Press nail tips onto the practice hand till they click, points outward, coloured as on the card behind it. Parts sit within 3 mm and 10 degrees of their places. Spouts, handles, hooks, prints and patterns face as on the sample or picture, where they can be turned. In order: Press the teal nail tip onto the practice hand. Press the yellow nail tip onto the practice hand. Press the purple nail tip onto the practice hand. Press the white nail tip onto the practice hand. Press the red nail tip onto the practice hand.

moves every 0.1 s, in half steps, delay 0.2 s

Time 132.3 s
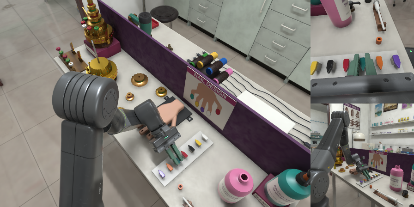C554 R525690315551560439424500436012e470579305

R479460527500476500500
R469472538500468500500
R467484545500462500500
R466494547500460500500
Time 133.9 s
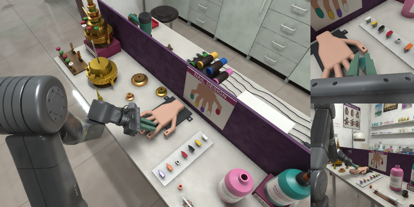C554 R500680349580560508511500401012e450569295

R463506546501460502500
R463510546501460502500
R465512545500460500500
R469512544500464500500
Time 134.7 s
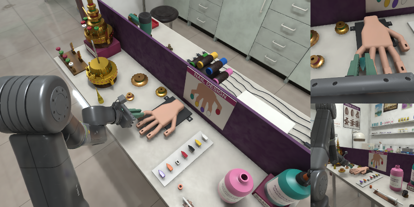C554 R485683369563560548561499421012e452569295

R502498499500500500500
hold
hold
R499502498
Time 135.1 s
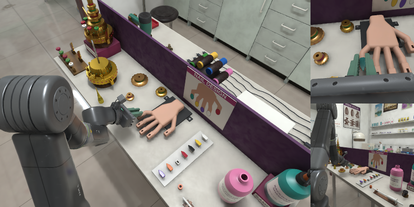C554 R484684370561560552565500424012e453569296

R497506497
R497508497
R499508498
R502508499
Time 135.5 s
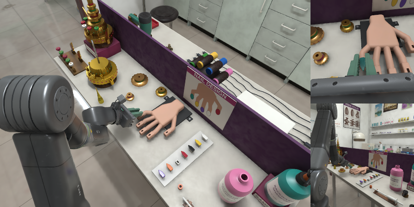C554 R484684370561560552564500424012e452570296

R502508499
R502508499
hold
hold
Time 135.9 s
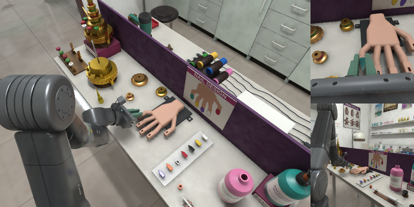C554 R484685370562559552564500424012e453571298

hold
R502514499
R502520499
R504524501
R504526501
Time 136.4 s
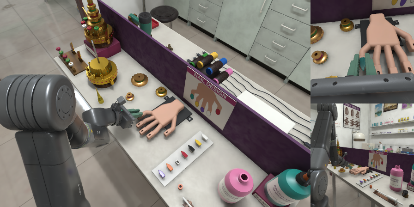C554 R484686370562559552564500424012e453571298

hold
R504526501
R504524501
hold
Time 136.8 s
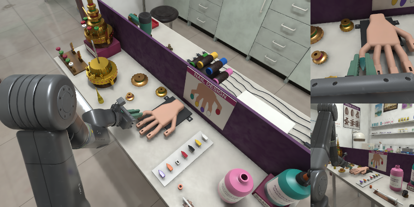C554 R484686370562558553564500424012e453572299

hold
hold
R504522501
R507522502
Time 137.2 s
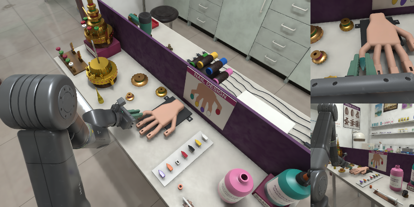C554 R484687370562558553564500424012e453572299

R507524502
hold
hold
R504514501
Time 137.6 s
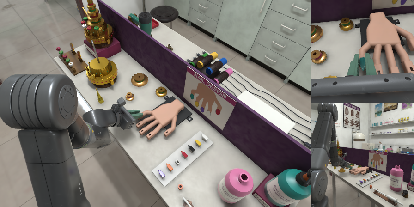C554 R484687370562558553565500424012e453572300

R502504499
R501500498
R501496498
hold
hold
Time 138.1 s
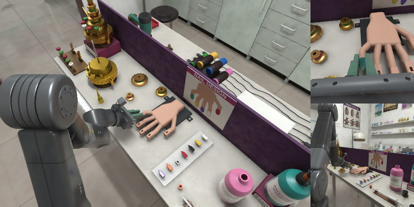C554 R484687370562559552565500424013e453572299

R501496498500500500514
hold
hold
hold
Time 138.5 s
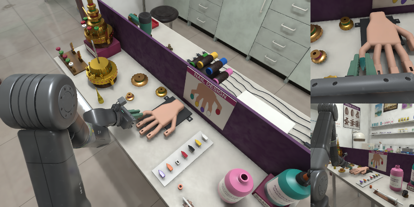C554 R484687370561560552565500424013e453571298

R499498498
R499492498
R501484498
R509474493500506500500
R519468486500514500500
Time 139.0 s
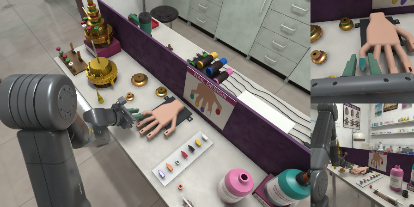C554 R484686370561560552565500424027e453571298

R535474477500524500500
R548484472500534500500
R555494468500538500500
R557498467500540500500
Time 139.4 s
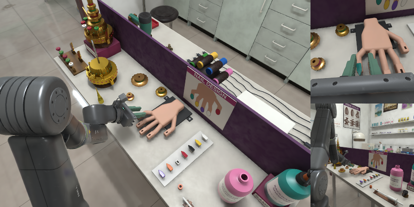C554 R488681368566560546557500418027e452568294

R559498466501540498500
R557498465499540498500
R557500465499540498500
R557500465500542500500
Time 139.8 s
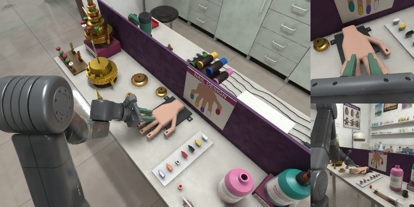C554 R500680361576560526532500405027e453570296

R557498465500542500500
R555498466499540498500
R555498468499540498500
R557498467501540498500
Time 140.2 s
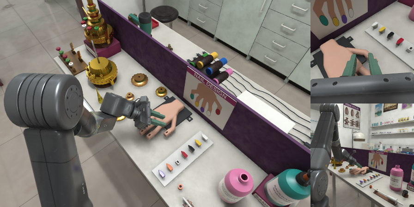C554 R512680354580560502502500400027e456572300

R557498465499540498500
R555500466499540498500
R555502468500540500500
R555504468500540500500
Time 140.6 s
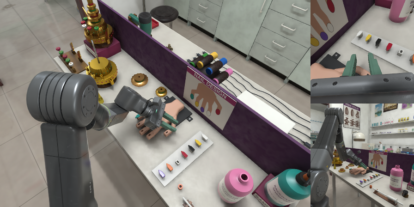C554 R524680348578559478473500404027e462576304

R555508466499538498500
R553512466499538498500
R553516468499538498500
R551516469499538498500
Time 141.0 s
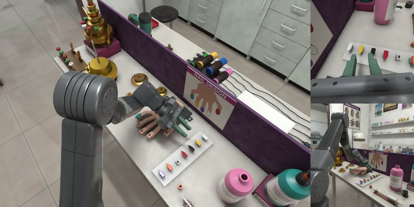C554 R536681341568559456446500416027e470581308

R539512476500528500500
R525508485500518500500
R510504491
hold
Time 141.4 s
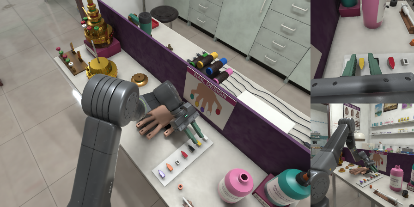C554 R546685335555558440426500432027e480588312

R499498498500500500500
hold
hold
R499506498
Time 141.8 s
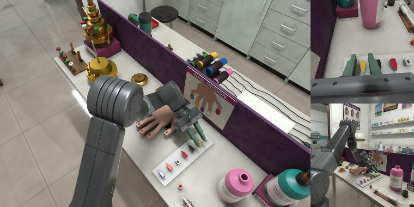C554 R548685334553558438424500435027e482590313

R500516500
R500520500
R500518500
R499512498
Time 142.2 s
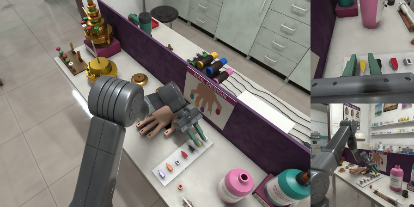C554 R548687334553558438424500435027e482591314

R499508498
hold
hold
R499498498500500500474
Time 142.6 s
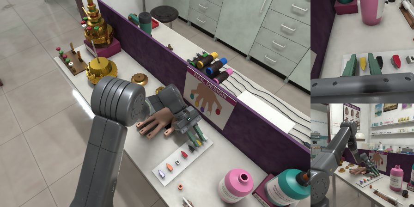C554 R548690334553558438424500435027e483592315

hold
hold
hold
hold
hold
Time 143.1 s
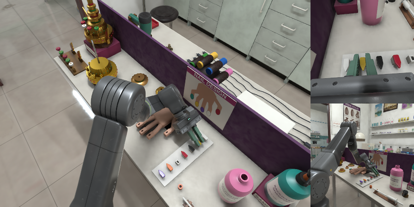C554 R548690334553558438424500435013e483592315

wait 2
R499488498
R498478499
R490464501502494499500
R481456505502488499500
R466460512500476500500
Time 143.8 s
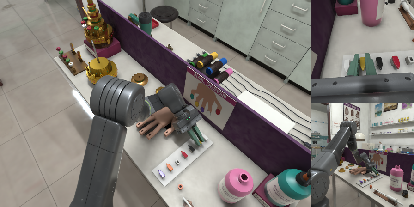C554 R548688334553558438424500435012e482591314

R454472515500466500500
R447484519500462500500
R445494520500462500500
R445500520500460500500
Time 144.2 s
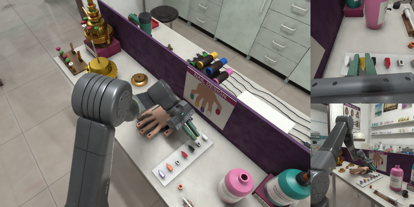C554 R541681337562558448436500423012e475583309

R445500520500460500500
R445498520500460500500
R445498520500460500500
R445498520500460500500
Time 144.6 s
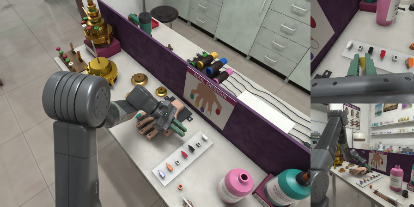C554 R529680341575558468460500408012e465577305

R445500520501460502500
R445500520501462502500
R445498518500460500500
R443498518500460500500
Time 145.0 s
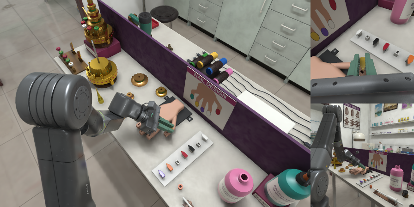C554 R518680346581558491489500401012e458573300

R443500520502460501500
R445500520501460502500
R445502520500460500500
R445506520500460500500
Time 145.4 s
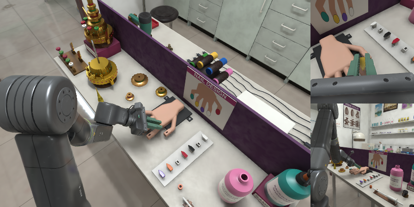C554 R505680351580558515518500402012e454569295

R443510520501460502500
R445510520501462502500
R449512519500464500500
R461510515500470500500
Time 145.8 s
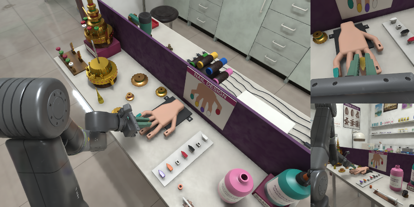C554 R493681355573558537546500411012e452567292

R476506509501480502500
R488502503
hold
hold
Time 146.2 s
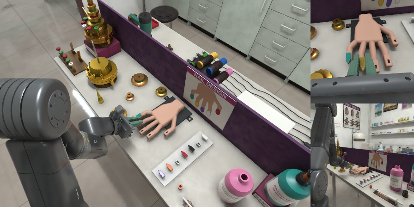C554 R484683358563558552564500423012e453567291

hold
R500502500
R499508498
R499508498
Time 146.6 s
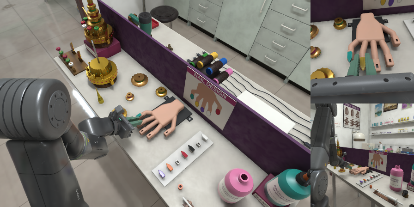C554 R484684359562558552564500423012e453567291

R501508498
R502508499
R502508499500498500500
R502508499
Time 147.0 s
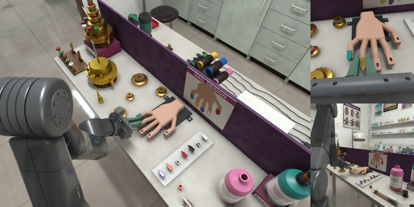C554 R484685359562558552564500423012e453568293

R502508499500500500500
hold
hold
R502516499
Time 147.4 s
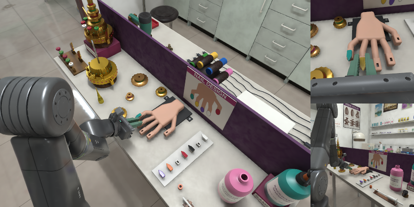C554 R484686359563557553565500424012e454568294

R504524501
R505528503
R507530502
R507532502
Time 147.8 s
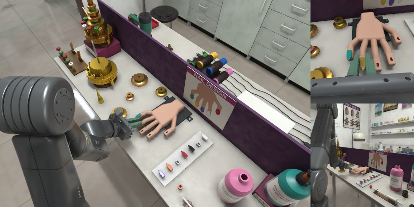C554 R484686359563556554565500424012e454569295

hold
hold
hold
hold
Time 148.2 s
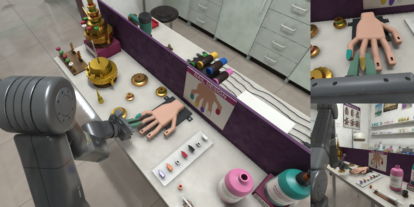C554 R484687359563555554565501424012e454570296

hold
R504514501
R502504499
R501500498
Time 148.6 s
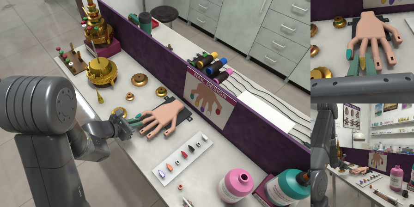C554 R484687359563556554565500424012e454570296

R501496498
hold
hold
R501496498500500500514
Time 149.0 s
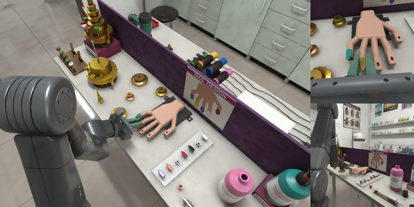C554 R484687359562557553565500424013e454569295

hold
hold
hold
hold
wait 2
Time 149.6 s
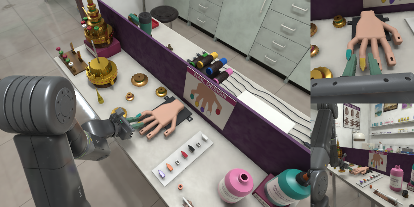C554 R484687359562557553565500424027e454569295

R499492498
R501484498
R504474491500506500500
R509470481498514501500
R514474469501524502500
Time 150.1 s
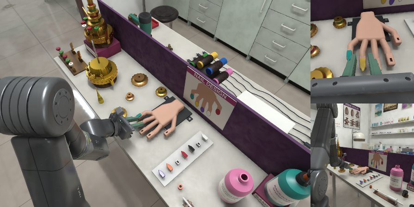C554 R484685359562557553565500424027e454568293

R519484457501534502500
R523492450500538500500
R523498448498540501500
R523500448498540501500
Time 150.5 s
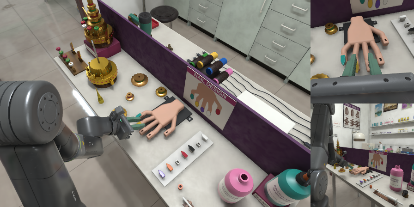C554 R487680353569558542551501414027e450565288

R523500448500540500500
R523500450501542502500
R525500449501542502500
R523498448498540501500
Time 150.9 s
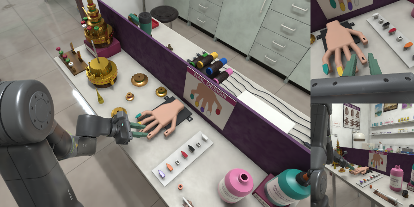C554 R492680342578559520525500403027e447565288

R523498448498540501500
R523500448501540502500
R523500448501540502500
R523498448500540500500
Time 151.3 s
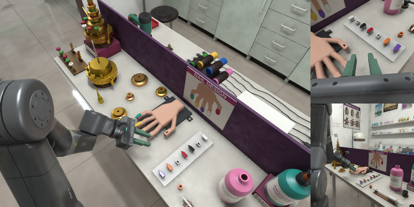C554 R497680331580560496495500400027e447566289

R523498450500540500500
R523502450500540500500
R523506448501540502500
R521510448501540502500
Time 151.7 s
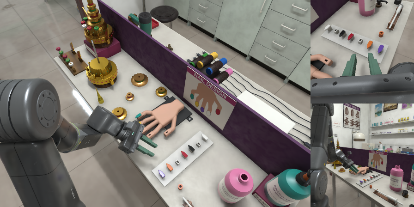C554 R502680321575561473466500406027e450566290

R521512448501540502500
R521516450500540500500
R520516453500536500500
R514514463500528500500
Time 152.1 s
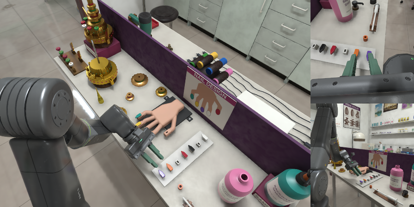C554 R506682310563562453440500420027e455568293

R509508474502518499500
R505504488502510499500
hold
hold
